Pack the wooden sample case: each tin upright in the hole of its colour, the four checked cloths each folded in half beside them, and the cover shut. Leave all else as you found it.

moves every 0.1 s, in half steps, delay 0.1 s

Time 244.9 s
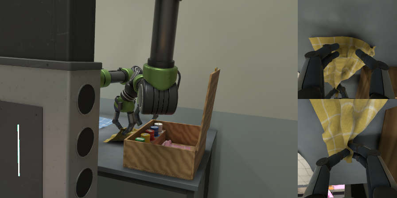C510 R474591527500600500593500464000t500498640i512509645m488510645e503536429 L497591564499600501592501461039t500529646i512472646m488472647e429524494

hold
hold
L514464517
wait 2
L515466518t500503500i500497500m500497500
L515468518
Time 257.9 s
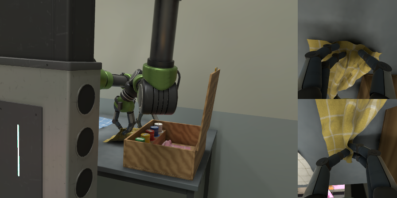C510 R474591527500600500593500464000t500498640i512509645m488510645e503536429 L499599564498600500592502461034t500534645i512474646m488492647e431523496

Lt500473491i500518494m500517491
Lt500480493i500515495m500514494
Li500510498m500513496
Lt500488496i500507499m500514495
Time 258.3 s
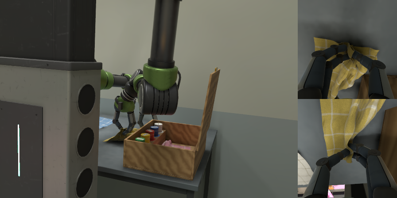C510 R474591527500600500593500464000t500498640i512509645m488510645e503536428 L499600564497600501592503460000t500514640i512494640m488502642e431523496

Lt500487495i500505499m500515494
R497504496 Lt500485494i500505499m500515493
hold
L525446532t500484493i500505498
Li500505498
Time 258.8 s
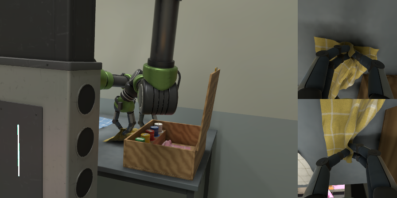C510 R474591527500600500593500464000t500498640i512509645m488510645e503536429 L499600563497600501592503460000t500514642i512498641m488503644e431523496

L523442533514500487500
L523438533i500505498
R497502496498502499500 L520434534
R497500496 L518434533512500486500t500483493
R497498496500502500500 L517432532i500505498
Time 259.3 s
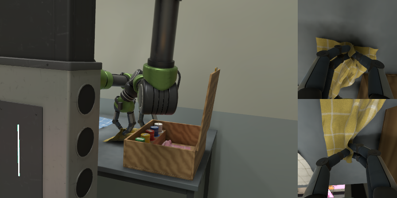C510 R474591527500600500593500463000t500498640i512509645m488510645e503536429 L499598564499600501592501460000t500514642i512499641m488503644e430523496

R498498495500504500500 L515432531
R498498495 L515432531512502491500t500483492i500506497m500516491
R498496495500504500500 L515434531
R500496496501504498500 L515434531
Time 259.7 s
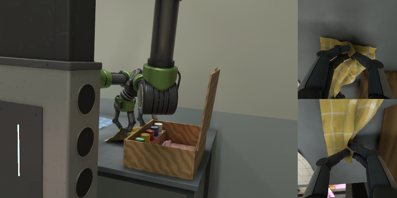C510 R474590527500600500592500462000t500498640i512509645m488510645e503536428 L498595565500600500592500460000t500513642i512499642m488503645e430523496

R500496496501504498500 L513434530512502491500
R498496495500504500500 L512434527
R498496495500504500500 L512436527512502491500
R498496495500506500500 L513438526
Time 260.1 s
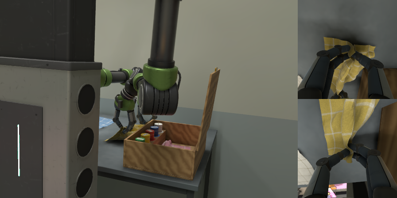C510 R475589526500600500591500460000t500498640i512509645m488510645e503536427 L497592566500600500591500459000t500513642i512499642m488503645e429523496

R498498495 L513440526511502492500
L513442526
R498500495 L512448523511502492500
L513452521
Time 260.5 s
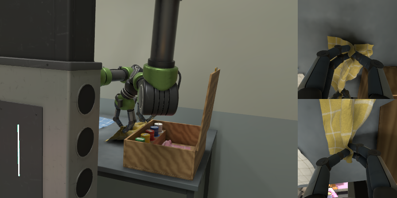C510 R475588526500600500591500458000t500498640i512509645m488510645e503536427 L497589567500600500591500458000t500513642i512499642m488503645e429523497

R497502496
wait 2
R497498496 L516454520
R497486496e495476550 L516442520e532440554
R497468496e495458550 L516422520e532424554
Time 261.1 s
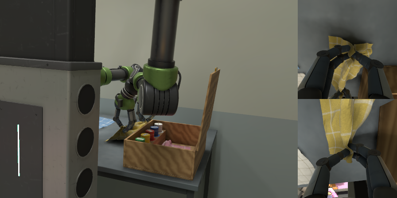C510 R475587526500600500591500458000t500498640i512509645m488510645e503536427 L497588567500600500591500458000t500513642i512499642m488503645e429522497

R497450496e494444552 L516402520514500492500e530410553
R497442496e496438553 L517390523e530404553
R497440496e496438553 L519388524e532402554
R497444496e496438553 L519394524e532402557
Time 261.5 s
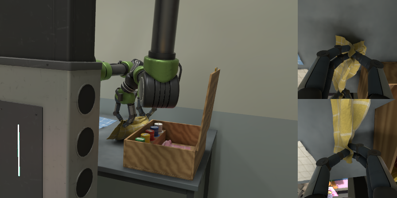C510 R475579526500600500591500458000t500498640i512509645m488510645e503527427 L497580567500600500591500458000t500513642i512499642m488503645e429514496

R497450496e496440553 L518398521e532404557
R497454496e496440553 L518404521512500491500e532404557
R497462496e496440553 L518414521e532404557
Re496454553 L516428520e532418559
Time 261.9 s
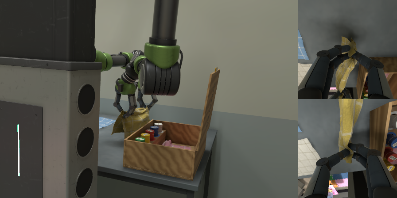C510 R475570526500600500591500458000t500498640i512509645m488510645e503518427 L497571567500600500591500458000t500513642i512499642m488503645e429506496

hold
L517450523
hold
hold
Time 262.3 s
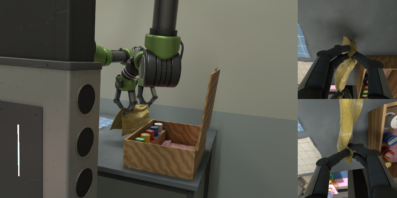C510 R475568526500600500591500458000t500498640i512509645m488510645e503516426 L497569567500600500591500458000t500513642i512499642m488503645e429503496

hold
hold
hold
hold
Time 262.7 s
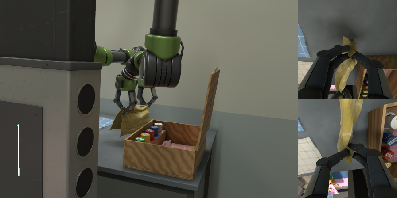C510 R475568526500600500591500458000t500498640i512509645m488510645e503516426 L497569567500600500591500458000t500513642i512499642m488503645e429503496

hold
hold
hold
hold
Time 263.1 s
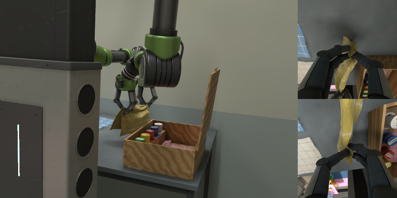C510 R475568526500600500591500458000t500498640i512509645m488510645e503516426 L497569567500600500591500458000t500513642i512499642m488503645e429503496

hold
hold
hold
hold
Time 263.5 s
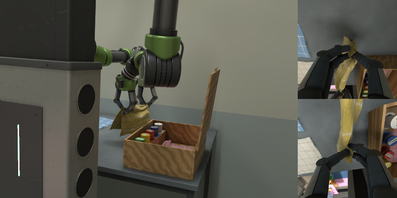C510 R475568526500600500591500458000t500498640i512509645m488510645e503516426 L497569567500600500591500458000t500513642i512499642m488503645e429503496

hold
hold
hold
R497492494 L516440520
R498480495 L514430519
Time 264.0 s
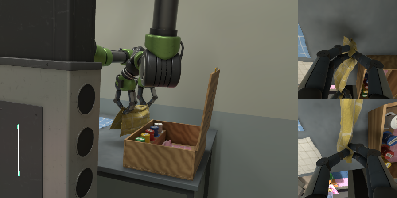C510 R475568526500600500591500458000t500498640i512509645m488510645e503516426 L497569567500600500591500458000t500513642i512499642m488503645e429503496

R499462493 L512416516
R500448491 L511406513511500492500
R502440488 L510398510510502494500
R504438484 L510398506
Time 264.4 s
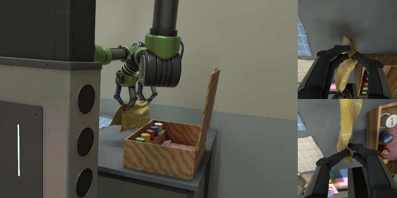C510 R475561525500600500591500458000t500498640i512509645m488510645e503516426 L496562567500600500591500458000t500513642i512499642m488503645e428504495

R511442476 L515406494507500495500
R516448468 L520416484
R524462456498498499500 L525432471507496495500
R530472450500496500500 L530446462506496497500
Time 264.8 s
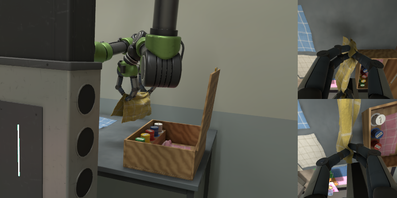C510 R478551522500600500591500458000t500498640i512509645m488510645e504516423 L498551564500600500591500458000t500513642i512499642m488503645e428504494

R534484443500494500500 L531460456505496496500
R535490442501494498500 L536470451504496497500
R536494440499494497500 L534478450504494497500
R536496440 L534482448504494497500
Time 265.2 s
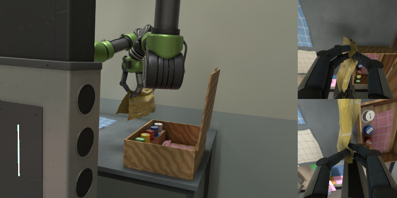C510 R484547513500600500592500460000t500498640i512509645m488510645e505516415 L502547556500600501592500460000t500513642i512499642m488503645e429506489

R536496440498494499500 L534484448502494497500
R534496439 L533486445501494498500
R536496440500494500500 L531490444
R536496440500494500500 L531492444500496500500
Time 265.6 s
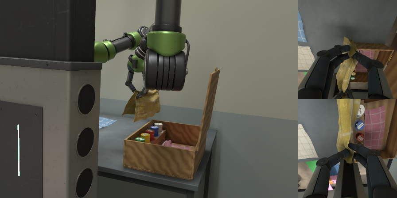C510 R490546504500600500593500463000t500498640i512509645m488510645e505516406 L507546548500600501593500464000t500513642i512499642m488503645e429508485

R535496442 L531494444500494500500
R535496442498496499500 L533494445
R535498442499496497500 L533496445499496497500
R537500441498496495500 L535500446497496496500
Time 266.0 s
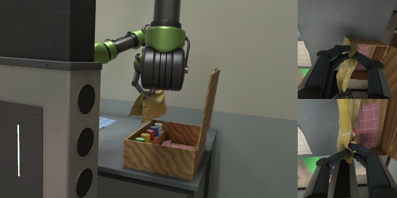C510 R497544494500600500594500466000t500498640i512509645m488510645e503514398 L513544539500600501594500466000t500513642i512499642m488503645e430508481

R539504442498496492500 L537502445497498494500
R539506442496498491500 L540502444496498491500
R540508444495500488500 L543502444497500489500
R542508445495500488500 L543504446498500487500
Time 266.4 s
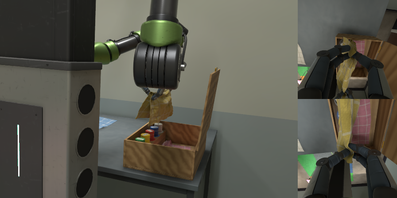C510 R504544485504600499595496468000t500498640i512509645m488510645e499512391 L519544530504600499595496468000t500513642i512499642m488503645e431509478

R542508445496500486500 L543506446498500487500
R542510445496500486500 L543506446496500486500
R543512448494500485500 L545510447496500486500
R543516448494500485500 L546512450496500486500
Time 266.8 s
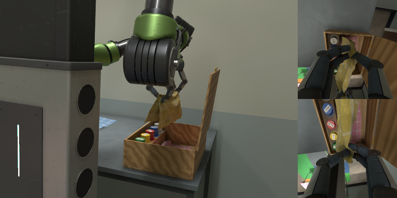C510 R512545477511599497594489468000t500498640i512509645m488510645e494510385 L527545522511599497594489468000t500513642i512499642m488503645e431510475

R544522454494500483500 L546520455495500484500
R547528457493500480500 L548526458493500480500
R547536464492500477500 L547532464492500477500
R545542468491500475500 L547536469491500475500
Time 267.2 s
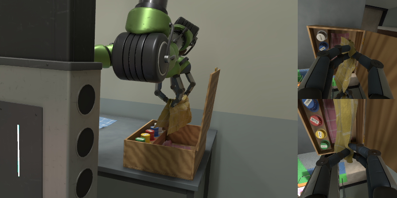C510 R520548470520598493592478468000t500498640i512509645m488510645e490508382 L536548515521598494592479468000t500513642i512499642m488503645e431510473

R544546474492500473500 L545542472491500475500
R540550477492500473500 L543548476491500475500
R538554477492500477500 L538552480494500478500
R534560480494500483500 L533556482495500484500
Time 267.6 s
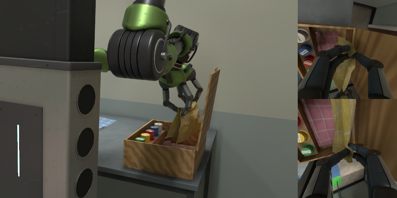C510 R528555466534593488588464469000t500498640i512509645m488509645e490507380 L544555511534593489588464470000t500513642i512499642m488503645e431510473

R528564483497500489500 L527560485498500487500
R521566487498500492500 L519562486498500492500
R515558490 L513554489498500495500
R509546491500500496500 L508542490
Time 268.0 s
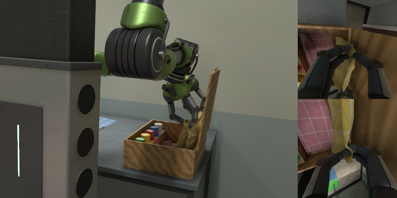C510 R534564464540590486585457471000t500498640i512509645m488509645e488507380 L549565509540591487586458471000t500513642i512499642m488503645e433509474

R504530493 L504526493499500497500
hold
hold
hold
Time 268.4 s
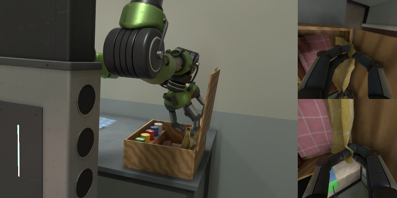C510 R535569463542590486585456470000t500498640i512509645m488509645e488507380 L550569508542590486585456471000t500513642i512499642m488503645e434509474

hold
hold
hold
R497506496
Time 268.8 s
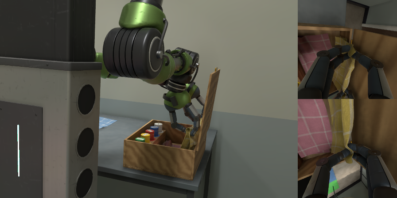C510 R535569463542590486585456470000t500498640i512509645m488509645e488507380 L550569508542590486585456471000t500513642i512499642m488503645e434509474

hold
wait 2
R496510495500498500500 L496506495
R495516497 L496514495
R492526498499498502500 L493522496501500503500
